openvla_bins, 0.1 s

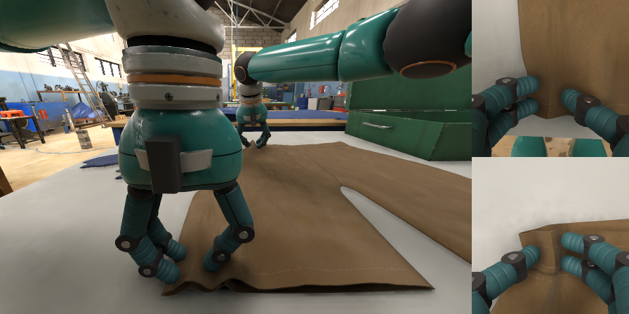R 59 -46 567, 12 70 70, 99 -12 -4, 18, tips 0 -18 145, 12 18 146, -12 17 145. L -43 101 169, -2 94 35, 100 2 2, 20, tips 0 19 144, 12 -18 146, -12 -18 146. Base. Head 0 20. Camera 170, 0 -94 -34

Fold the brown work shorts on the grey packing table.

129 128 128 128 128 128 43 128 128 128 128 127 128 128 127 128 129 128 128 128 128 128 48 128 127 128 128 129 128 128 130 128 128 128 128 128 128
